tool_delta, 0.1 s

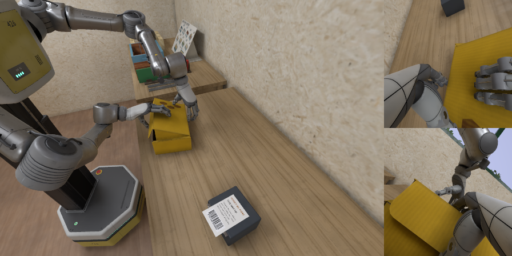R -187 515 638, 57 81 14, 79 -58 19, 103, tips 9 -7 133, 25 113 134, 6 113 135, -12 114 131. L -78 511 691, -31 91 26, -71 -40 58, 103, tips 9 10 133, 24 -106 136, 7 -112 135, -11 -113 132. Base. Camera 614, -4 67 74, 100 6 0

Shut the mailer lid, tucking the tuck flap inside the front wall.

R500501500500500500499t500501501i500500501m500500500r500499500 L500500500500500500499t500500500i501503501m500500500r500501500 B500500500
